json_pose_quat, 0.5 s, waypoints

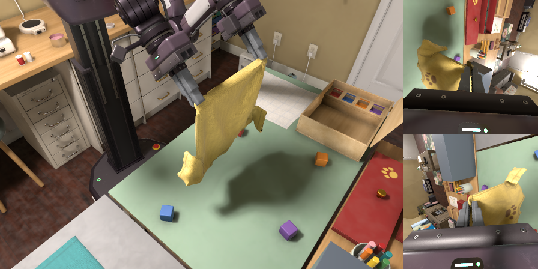R 637 -58 394, 70 9 -71, -70 -10 -71, 5. L 608 165 393, 70 9 -71, 70 10 70, 3. Base. Camera 995 -338 759, -54 44 -72, 64 77 -1
{"right": {"position": [0.637, -0.058, 0.394], "rotation": [0.288, -0.696, 0.607, -0.253], "gripper": 0.005}, "left": {"position": [0.608, 0.165, 0.393], "rotation": [0.253, 0.608, 0.697, 0.285], "gripper": 0.003}, "base": [0.000, 0.000, 0.000]}

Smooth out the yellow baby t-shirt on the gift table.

{"right": {"position": [0.637, -0.059, 0.393], "rotation": [0.288, -0.696, 0.608, -0.249], "gripper": 0.007}, "left": {"position": [0.607, 0.166, 0.392], "rotation": [0.253, 0.607, 0.697, 0.286], "gripper": 0.001}, "base": [0.095, 0.010, -0.003]}
